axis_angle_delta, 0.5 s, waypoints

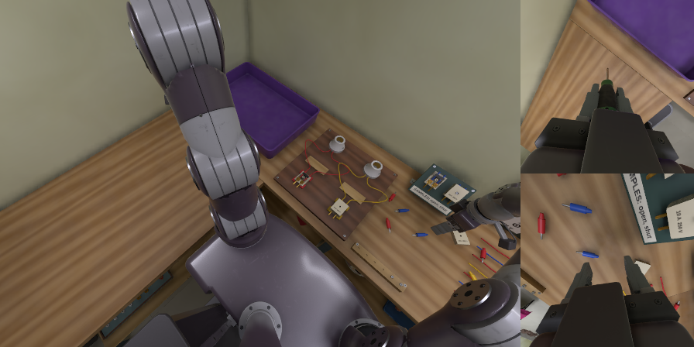R 547 -241 58, 0 0 -100, 96 -30 0, 60. L 203 583 267, 9 28 -96, 43 -88 -21, 31. Base. Camera -12 48 749, 34 34 -88, 71 -70 0

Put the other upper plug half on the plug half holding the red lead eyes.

right position: 4.7 -7.5 -1.9; rotation: -0.01 -0.01 -1.00 29.1
left position: 0.0 0.0 0.0; gripper: 2.1
base: 0.0 0.0 0.0
